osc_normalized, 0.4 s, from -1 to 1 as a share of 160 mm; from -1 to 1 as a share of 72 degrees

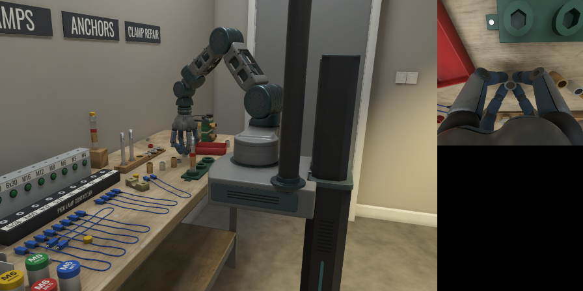R 435 -318 44, 0 0 -100, 72 70 0, 18, tips 0 -19 157, 20 0 157, 0 18 157, -18 0 157. Base. Camera -146 1024 452, 29 -92 -26, -95 -31 1

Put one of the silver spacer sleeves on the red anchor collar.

[-0.200, 0.329, 0.330, 0.000, 0.000, 0.000, 0.96, 0.000, 0.000, 0.000, 0.000, 0.000, 0.000, 0.000, 0.000, 0.000, 0.000, 0.000, 0.000, 0.000, 0.000, 0.000]
